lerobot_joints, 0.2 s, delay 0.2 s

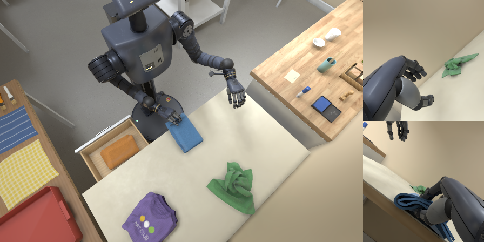R joints -41 -4 -21 120 -35 6 19, 357 -20 833, 73 25 -64, 61 20 77, 6, tips 17 32 125, 23 54 126, 8 53 126, -12 49 123, -28 88 110. L joints -1 24 10 127 -129 52 162, 521 236 986, 58 -27 -77, -70 33 -64, 46, tips 15 -16 124, 21 -77 125, 4 -78 125, -12 -78 122, -28 -80 109. Torso joints 702. Base. Camera 683 -291 1839, -29 26 -92, 63 77 2
{"right_j1.pos": -41.2, "right_j2.pos": -3.6, "right_j3.pos": -21.2, "right_j4.pos": 119.5, "right_j5.pos": -35.3, "right_j6.pos": 6.3, "right_j7.pos": 18.9, "right_grip.pos": 7, "right_thumb_x.pos": 17.2, "right_thumb_y.pos": 32.0, "right_thumb_z.pos": 124.9, "right_index_x.pos": 23.1, "right_index_y.pos": 53.9, "right_index_z.pos": 126.3, "right_middle_x.pos": 7.7, "right_middle_y.pos": 52.6, "right_middle_z.pos": 126.1, "right_ring_x.pos": -12.5, "right_ring_y.pos": 48.7, "right_ring_z.pos": 122.8, "right_little_x.pos": -28.0, "right_little_y.pos": 87.7, "right_little_z.pos": 109.7, "left_j1.pos": -1.3, "left_j2.pos": 24.0, "left_j3.pos": 10.4, "left_j4.pos": 126.9, "left_j5.pos": -128.5, "left_j6.pos": 52.1, "left_j7.pos": 162.5, "left_grip.pos": 48, "left_thumb_x.pos": 15.0, "left_thumb_y.pos": -16.5, "left_thumb_z.pos": 124.4, "left_index_x.pos": 20.7, "left_index_y.pos": -77.1, "left_index_z.pos": 125.1, "left_middle_x.pos": 3.6, "left_middle_y.pos": -77.9, "left_middle_z.pos": 124.9, "left_ring_x.pos": -12.3, "left_ring_y.pos": -77.9, "left_ring_z.pos": 121.7, "left_little_x.pos": -27.6, "left_little_y.pos": -80.1, "left_little_z.pos": 108.9, "t1.pos": 701.5, "forward.pos": 0.0, "left.pos": 0.0, "turn_left.pos": 0.0}

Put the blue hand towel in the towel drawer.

{"right_j1.pos": -23.5, "right_j2.pos": 15.9, "right_j3.pos": -32.1, "right_j4.pos": 134.8, "right_j5.pos": -20.6, "right_j6.pos": -30.3, "right_j7.pos": 24.1, "right_grip.pos": 0, "right_thumb_x.pos": 20.3, "right_thumb_y.pos": 70.5, "right_thumb_z.pos": 106.3, "right_index_x.pos": 18.8, "right_index_y.pos": 32.0, "right_index_z.pos": 115.9, "right_middle_x.pos": 5.1, "right_middle_y.pos": 40.8, "right_middle_z.pos": 119.6, "right_ring_x.pos": -12.1, "right_ring_y.pos": 46.7, "right_ring_z.pos": 121.9, "right_little_x.pos": -27.8, "right_little_y.pos": 88.0, "right_little_z.pos": 109.9, "left_j1.pos": -1.3, "left_j2.pos": 24.0, "left_j3.pos": 10.4, "left_j4.pos": 126.7, "left_j5.pos": -128.4, "left_j6.pos": 52.0, "left_j7.pos": 162.4, "left_grip.pos": 48, "left_thumb_x.pos": 14.8, "left_thumb_y.pos": -16.6, "left_thumb_z.pos": 124.4, "left_index_x.pos": 20.9, "left_index_y.pos": -77.1, "left_index_z.pos": 124.8, "left_middle_x.pos": 3.6, "left_middle_y.pos": -77.3, "left_middle_z.pos": 125.2, "left_ring_x.pos": -12.1, "left_ring_y.pos": -77.1, "left_ring_z.pos": 121.5, "left_little_x.pos": -27.5, "left_little_y.pos": -80.2, "left_little_z.pos": 108.9, "t1.pos": 701.7, "forward.pos": 0.2, "left.pos": 0.0, "turn_left.pos": 0.0}
